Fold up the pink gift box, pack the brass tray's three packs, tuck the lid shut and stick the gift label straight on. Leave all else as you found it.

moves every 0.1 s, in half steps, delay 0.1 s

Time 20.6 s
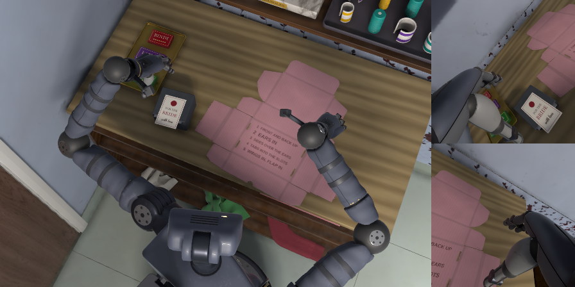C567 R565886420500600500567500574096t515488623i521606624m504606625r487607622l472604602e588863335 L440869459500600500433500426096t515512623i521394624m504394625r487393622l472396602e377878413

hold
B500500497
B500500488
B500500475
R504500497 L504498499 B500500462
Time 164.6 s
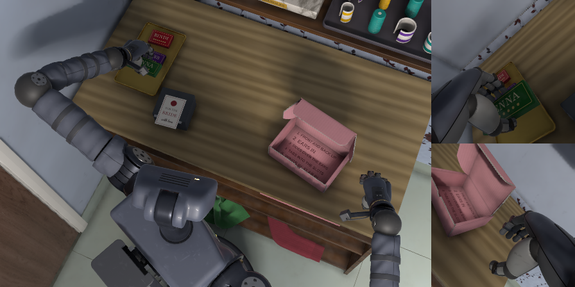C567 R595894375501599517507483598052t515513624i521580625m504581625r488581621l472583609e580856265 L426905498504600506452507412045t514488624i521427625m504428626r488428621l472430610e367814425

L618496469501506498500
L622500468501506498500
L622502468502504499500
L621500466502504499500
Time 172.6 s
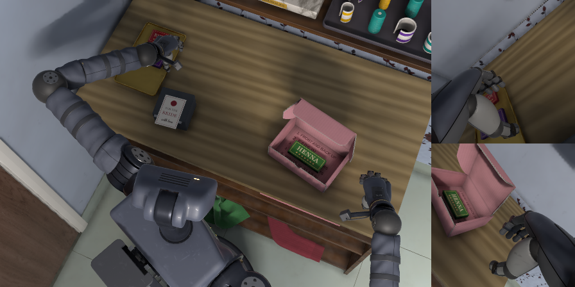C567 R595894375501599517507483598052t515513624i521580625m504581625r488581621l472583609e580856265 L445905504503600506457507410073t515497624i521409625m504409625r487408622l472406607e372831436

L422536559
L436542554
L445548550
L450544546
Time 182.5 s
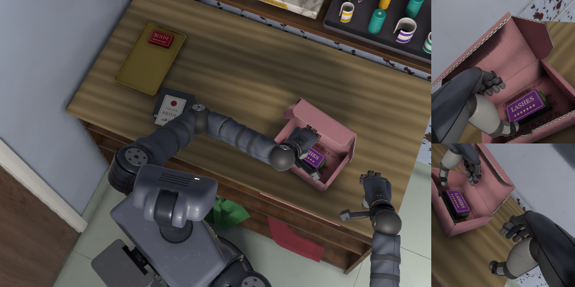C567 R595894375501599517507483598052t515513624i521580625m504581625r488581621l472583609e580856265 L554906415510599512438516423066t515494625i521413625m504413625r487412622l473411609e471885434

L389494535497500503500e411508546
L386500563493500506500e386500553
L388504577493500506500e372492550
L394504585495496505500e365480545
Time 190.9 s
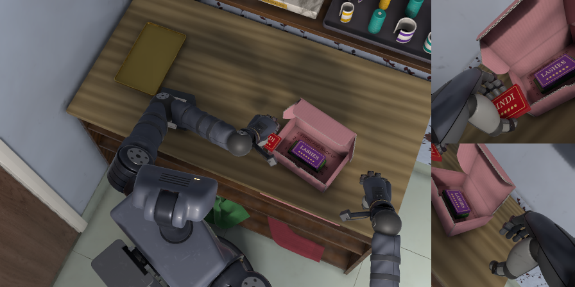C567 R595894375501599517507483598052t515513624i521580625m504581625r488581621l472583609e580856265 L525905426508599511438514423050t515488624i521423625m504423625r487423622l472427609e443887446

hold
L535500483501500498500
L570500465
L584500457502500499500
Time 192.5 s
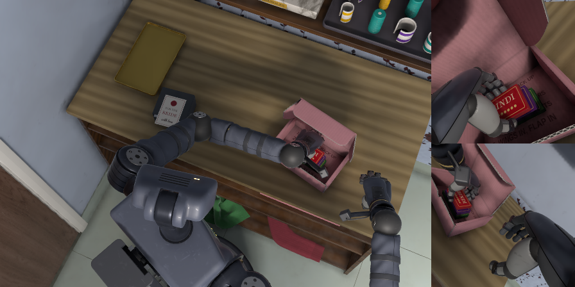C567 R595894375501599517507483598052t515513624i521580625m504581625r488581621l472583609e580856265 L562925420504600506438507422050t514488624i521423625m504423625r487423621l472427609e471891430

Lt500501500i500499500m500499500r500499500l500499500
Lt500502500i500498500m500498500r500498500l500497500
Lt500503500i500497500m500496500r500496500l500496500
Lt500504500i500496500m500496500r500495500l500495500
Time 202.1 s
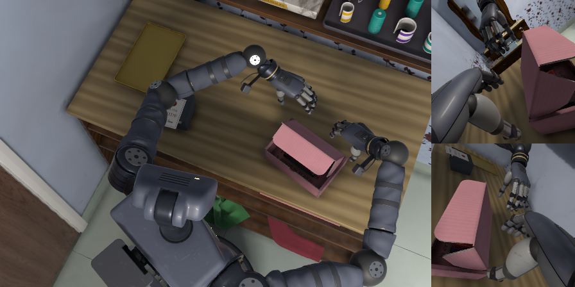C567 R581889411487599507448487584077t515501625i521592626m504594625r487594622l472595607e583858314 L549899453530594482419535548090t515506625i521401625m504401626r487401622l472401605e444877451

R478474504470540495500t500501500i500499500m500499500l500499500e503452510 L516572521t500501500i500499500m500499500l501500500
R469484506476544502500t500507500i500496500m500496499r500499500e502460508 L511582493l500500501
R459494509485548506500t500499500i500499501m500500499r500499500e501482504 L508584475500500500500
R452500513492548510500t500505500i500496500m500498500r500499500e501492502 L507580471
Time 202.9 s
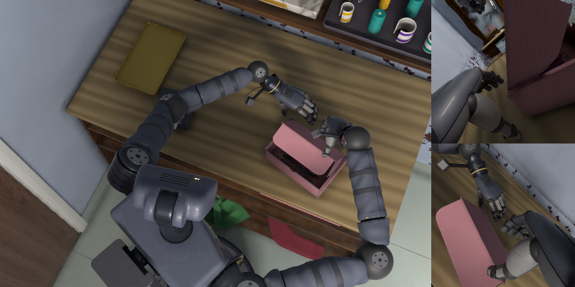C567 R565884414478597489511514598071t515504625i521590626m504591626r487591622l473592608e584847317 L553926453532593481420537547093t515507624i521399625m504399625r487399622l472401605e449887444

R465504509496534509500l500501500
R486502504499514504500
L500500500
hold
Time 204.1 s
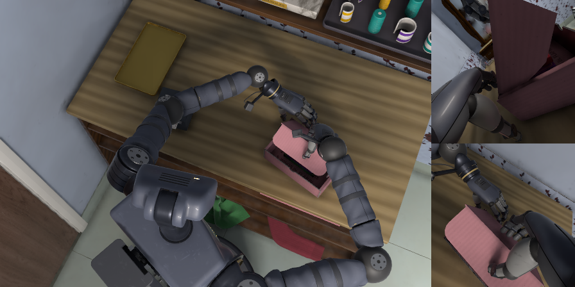C567 R556894414473596499532510594061t516509625i521585626m504585626r488585622l473585609e584852314 L552927449532593480421537549093t515507625i521399625m504399625r487399622l472401605e447888444

R496534491537494490500t499500500i500501500m500499500r500496500l500498500
R493540487531496492500t500507500i500498500m500500499r500497500l500498500
R490542484525498493500
R490542484521500494500t499509500i500497500m500499500r500498500l500498500
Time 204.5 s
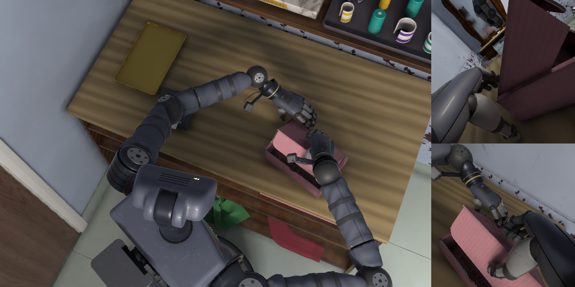C567 R555900413479595521527485595059t516509625i521583626m504582626r488580622l473582609e585860303 L552927449532593480421537549093t515507625i521399625m504399625r487399622l472401605e447888444

R490542486519500495500t499507499i500497500m500498500r500497500l500498500
R491540488511502495500t499504500i500498500r500499500l500499500
R491536490501506498500t499500500i500501500m500501500r500503500l500503500 Li500500501
R494524493489508499500t499494500i500505500m500505500r500509500l500506501
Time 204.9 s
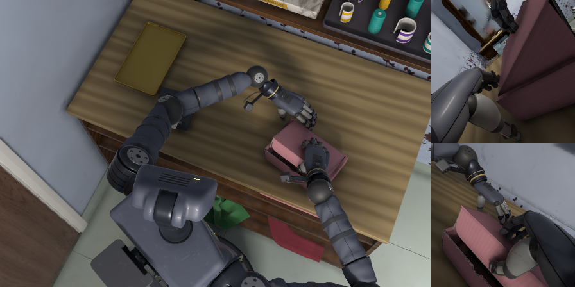C567 R553908410483592534526471592052t516514625i521581626m504581625r488577622l473580609e582870295 L552927449532593480421537549093t515507625i521399625m504399625r487399622l472401605e447888444

R495512495480508501500t499497500i500502500m500501501r500505500l500504500
R495506497472508503500t499492500i500507500m500507501r500509500l500508499
R495506497468510502500t499496500i500503500m500503501r500503500l500504499 Li501502501
R493508496465510499500t500493500i500507500m499509500r500508500l500508498e505470552 L500500500
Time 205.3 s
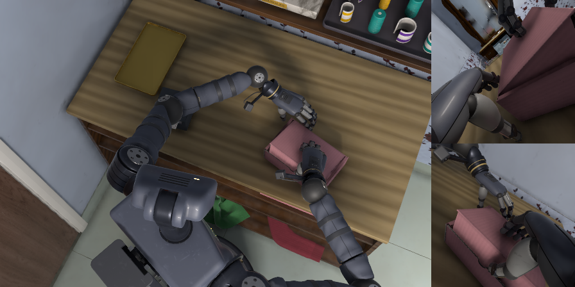C567 R551911408484596524531482593062t515509625i521585626m504586625r488585622l473586609e582869299 L552927449532593480421537549093t515507625i521398625m504399625r487399622l472401605e447888444

R490514494462508497500m499506500r500504500l500504499
R493518496466504495500t500496500i500504500m499505500r500504500l500504499
R493524498471500491500m499502500
R498518499481500492500
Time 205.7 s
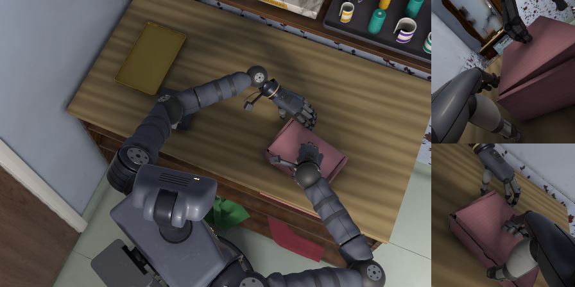C567 R549913406488599500536505593077t515502625i521591626m504596625r488592622l473594608e582864310 L552927449532593480421537549092t515507625i521400626m504399625r487399622l472401605e447888444

R500508500493500496500m499498500 Li500500499
Li500499499
Rm499496501 Li500499499
Rm499496501 Li501496498
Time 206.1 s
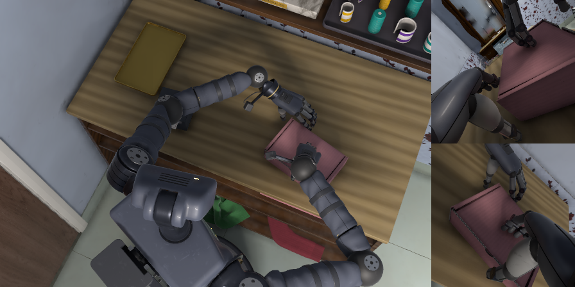C567 R549915406492599492536510593079t515501625i521592626m504597625r488592622l473594607e582863315 L552927449532593480421537549091t515507625i521402627m504399625r487399622l472401605e447888444

R499504498m499495501 Li501494497
R499502498 L500498500i501493496
R506482492m500495501 L503468503i501491496
R515458488499500502500i500499500r500498500l500498501 L508432506i501495498
R541456483500482500500t500509500i500491500m501491500r500490500l500490502 L503412512499496498500i500502501
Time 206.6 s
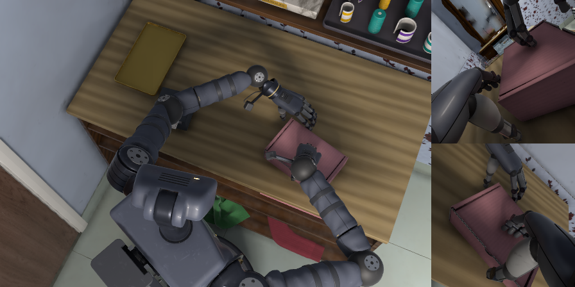C567 R550914405492599492536511593076t515501625i521592626m503592626r488592622l473594607e582863314 L552924449532593480421537549094t515507625i521397624m504399625r487399622l472401605e447887445

R569476478498458501500t500510500i500489500m501488500r500489500l500488502 L493412514501490498500t500499500i499497500m500502500r500503500l500501501
R589486477498446501500t500510499i500490499m500488499r500489500l500488500 L472438518503478495500t500497500i499505502m500504500e438482522
R591490478500442500500t500509500i500489500m500487500r500488500l500490500 L451470519503462489500t500499500i500505501m500501500r500505500l500503501e397496517
R589492477499442498500t500510500i500488500m500494500r500489500l500491500 L435492519503454487500t500493501i500511502m500501500r500504500l500502501
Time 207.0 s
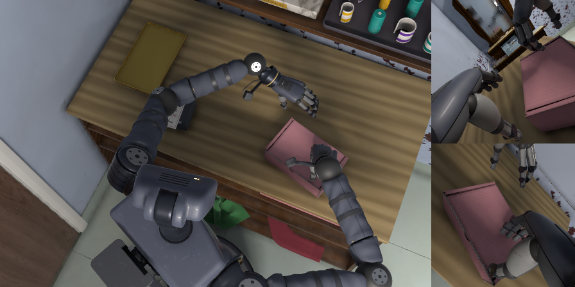C567 R563908401494599489512512599056t515510625i521581626m504580626r488582622l473581610e585857305 L551907452535592484418539543093t515506625i521393624m504401625r487401622l472402606e441882449

R587490477499442498500t500510500i500495500m500495500r500495500l500495500 L430496518505454486500t500496500i500502500m500505500r500505500
R587492475499442498500t500505500i500498500r500497500l500497500 L434500517505456488500i500504499m500505500r500505500l500503502
R589494475499442498500t500503499i500496499m500495499 L438502516503456489500t500497499i500501498m500505500r500505500l500503501
R589494475498442499500t500501500i500498500m500498500 L438500516503456487500i500502498m500505500r500505500l500503501
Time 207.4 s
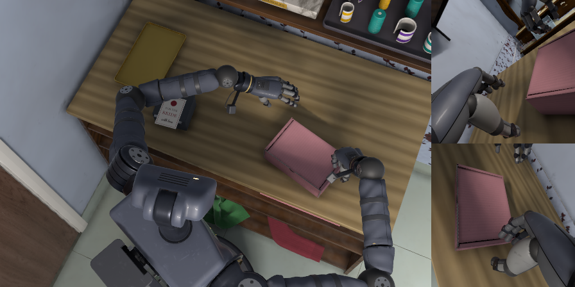C567 R583906396500599487470513594037t515521625i521573625m504573626r488572622l473573609e586856301 L536906457546589502412546515080t515500625i521406628m504405625r487407622l472404607e415881450

R587492477498444499500t500504500i500498500m500499500 L438500514505456486500t500495500i500505499m500505500r500505500l500504502
R558494485499462498500t501512498i500495499m500498499 L438500516505454486500t500496500i500502499m500505500r500505500l500506502
Rt500501500i500499500m500499500 L439500518505452486500t500495500i500505500m500505500r500505500l500507501
R503500497t500498500i500501500 L437500519503452489500t500496500i500504500m500505500r500504500l500506500
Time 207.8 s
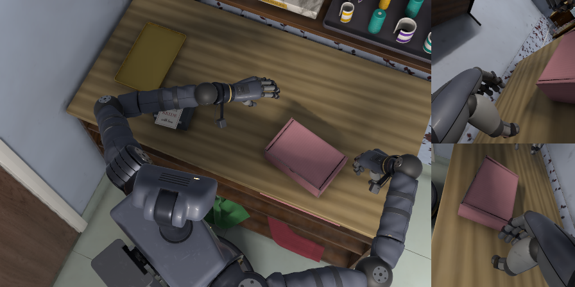C567 R600904391505599487437513577029t515525624i521569625m504570625r488571622l473572609e585855309 L523905461552583521417555487070t515496625i521412626m504411625r487413621l472410609e399886441

R499500498499500498500m500501501 L437500521503452489500t500494500i500505500m500505500r500505500l500505500
L438502522505452488500t500496500i500504500m500505500r500505500l500504500
L438504522505452488500t500494500i500504500m500505500r500505500l500505500
L440504522503452489500i500505500m500505500r500505500l500504500
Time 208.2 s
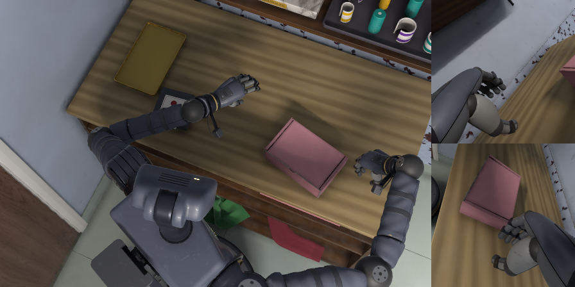C567 R600904391506599487437514576031t515524624i521570625m504570626r488571622l473572609e585855309 L509904466549577541432563463058t515490625i521417625m504417625r487419622l473417609e393902421

L440504522503452489500t500494500i500505500m500505500r500505500l500505500
L439504520504450491500i500505500m500505500r500505500l500504500
L439504520504450491500t500494500i500505500m500505500r500505500l500505500
L442504521505452488500i500505500m500505500r500505500l500504500
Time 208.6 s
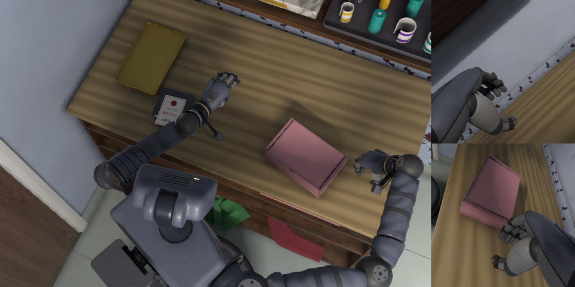C567 R600905391506599487437514576032t515523624i521570625m504570626r488571622l473572609e585855309 L495904471538571559455570445046t515484624i521422626m504423625r487425622l473423609e398916397

L443506521503454489500t500496500i500506500m500505500r500503500e550526421
L462506512500468494500t500496500e529512459
L485504506499486498500m500501500e513504486
Lt501490498i500505499m500503499e507502496
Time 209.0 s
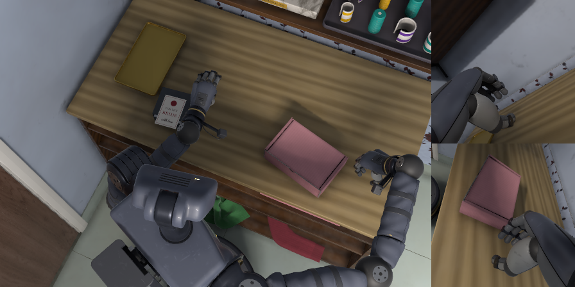C567 R600905391506599487437514576032t515523624i521570625m504570626r488571622l473572609e585855309 L483904475523567571479574437035t515479625i521429626m504429625r487429622l472427609e407921381

Lt500498500i500502500m500501500
Li501500500
Li500498500m500499500
R500498500
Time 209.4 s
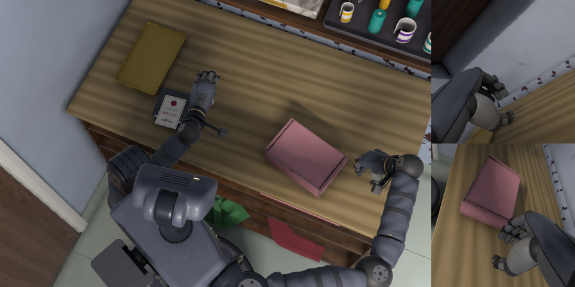C567 R600905391506599487437514576032t515523624i521570625m504570626r488571622l473572609e585855309 L483904475522567571480574436029t515475624i521431625m504431625r487429622l472427609e407921381

hold
hold
R498500501
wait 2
B498500500
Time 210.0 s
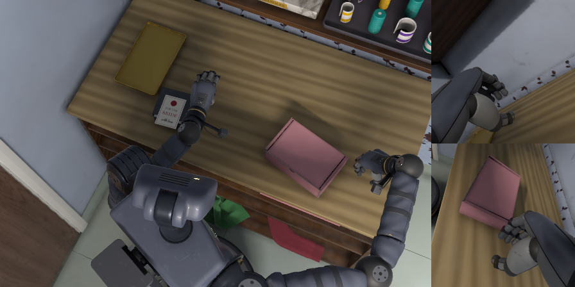C567 R600904391506599487437514576032t515523624i521570625m504570626r488571622l473572609e585855309 L483904475522567571480574436031t515476625i521430625m504430625r487429622l472427609e408922381

B490500500
B478500500
B466500500
B455500501
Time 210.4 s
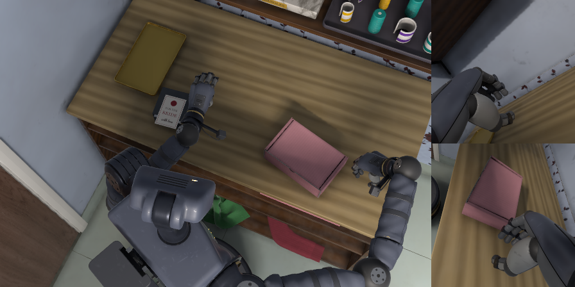C567 R598905389506599487437514576032t515523624i521570625m504570626r488571622l473572609e581855306 L481905473522568570479574436031t515476625i521430625m504430625r487429622l472427609e404922378

B446500501
B440500501
B438500501
B438500501
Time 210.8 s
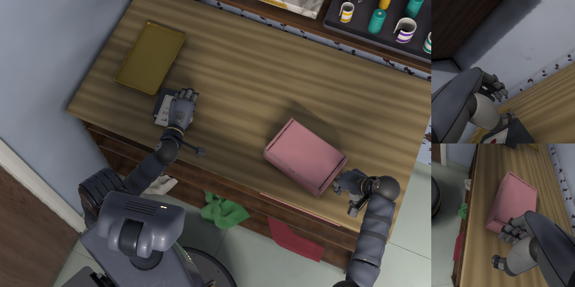C567 R580905373506599487437514576032t515523624i521570625m504570626r488571622l473572609e565855291 L463904457522567571480574436031t515476625i521430625m504430625r487429622l472427609e387922363

B441500501
B446500500
B455500500
B466500500
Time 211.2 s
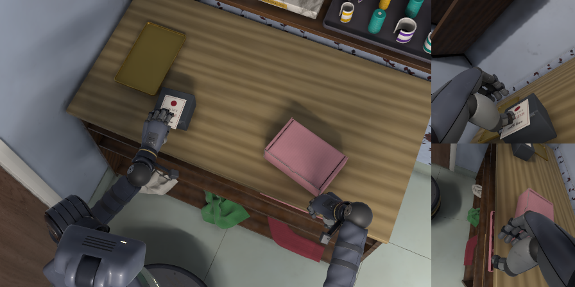C567 R560904356507599487436514576032t515523624i521570625m504570626r488571622l473572609e545855274 L443904440522567571480574436031t515476625i521430625m504430625r487429622l472427609e368921345

L503504503500500500500 B478500500
B490500500
hold
hold
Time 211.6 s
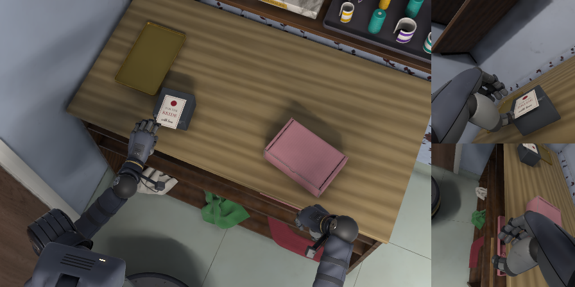C567 R552904349507599487436514576032t515523624i521570625m504570626r488571622l473572609e538855267 L435904432522567571480574436031t515476625i521430625m504430625r487429622l472427609e360921338

hold
hold
hold
hold
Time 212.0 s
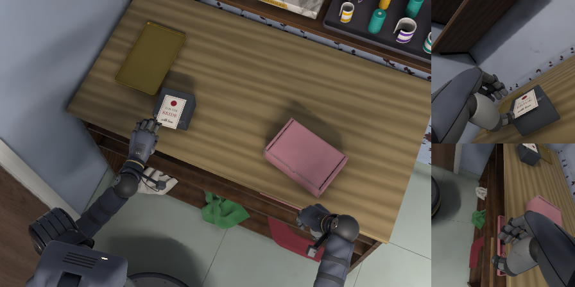C567 R553904349506599487436514576032t515523624i521570625m504570626r488571622l473572609e538855267 L436904433522567571480574436031t515476625i521430625m504430625r487429622l472427609e360922338

hold
L504524509e487496514
L507546519e486496516
L508556525e499500504
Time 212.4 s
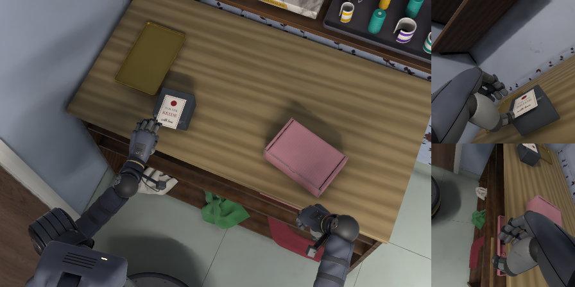C567 R553904349506599487436514576032t515523624i521570625m504570626r488571622l473572609e538855267 L436906434522567571480574436031t515476625i521430625m504430625r487429622l472427609e359921339

L510552524t500498500i500502500m500502500r500502500l500503500
L514536530t500495499m500501500
L513520536t500496500m500502500r500503500l500503500
L512508538t500498500m499500500r500504500l500503500
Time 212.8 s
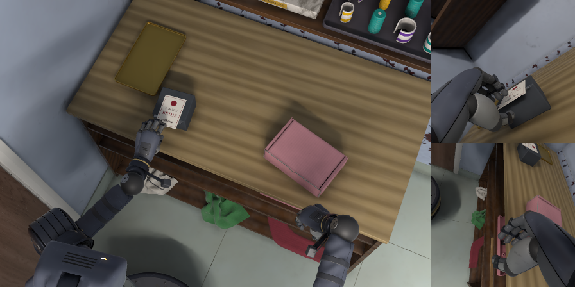C567 R553904349506599487436514576032t515523624i521570625m504570626r488571622l473572609e538855267 L438917439522567571480574436028t515474624i521432625m504431625r488431622l472429609e361922340

L511504536t500494499i500503500m500502500l500503500
L508500523t500499500i501500500m500500501
Lt500493498i500503499m500502499
Lt500502500i500502500m500503500
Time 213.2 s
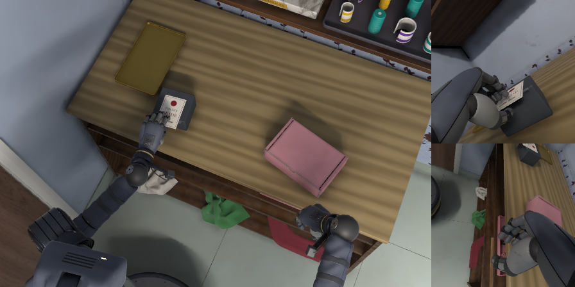C567 R553904349506599487436514576032t515523624i521570625m504570626r488571622l473572609e538855267 L441918447522567571480574436021t515469624i521434625m504433625r488435621l472433609e365922346

Lt500498500m500501500r500503500l500503500
Lt500501502i500500501m500502501
Lt500499501i500504500m500505500r500505500l500505500
Lt500497500r500505500l500505500
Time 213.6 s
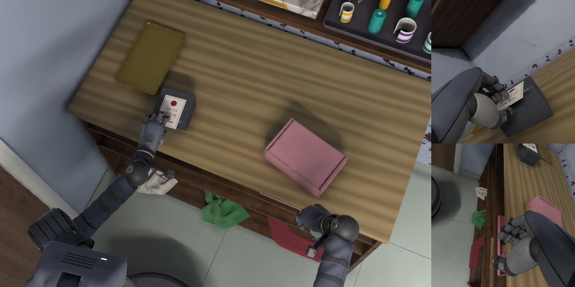C567 R553904349506599487436514576032t515523624i521570625m504570626r488571622l473572609e538855267 L441918447522567571480574436018t515468624i521435625m504434625r488437622l472435609e365922346

Lt500495500i500505500m500505500r500505500l500505500
Lt500495500i500504500m500505500r500505500l500505500
Lt500496500i500504500m500505500r500505500l500505500
Lt500495500i500505500m500505500r500505500l500505500
